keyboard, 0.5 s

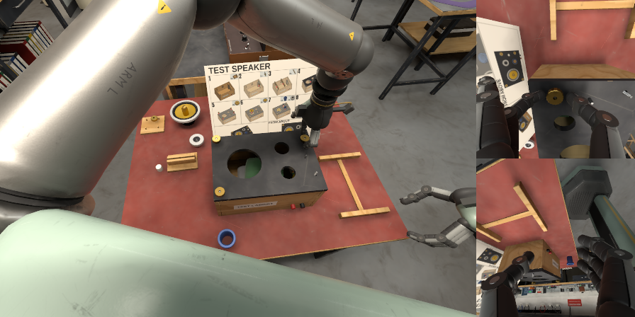R 428 510 147, -57 82 7, -12 0 -99, 70, tips 0 -45 145, 23 44 147, 0 43 147, -23 43 147. L 206 511 396, -1 100 1, 2 1 -100, 33, tips 0 26 144, 23 -95 136, 0 -24 146, -23 -91 138. Base. Camera 1473, 0 85 53, 100 0 0

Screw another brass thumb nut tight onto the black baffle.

L> r1 q51 index 0 -3 -3 middle 0 -1 0 ring 0 -8 -6
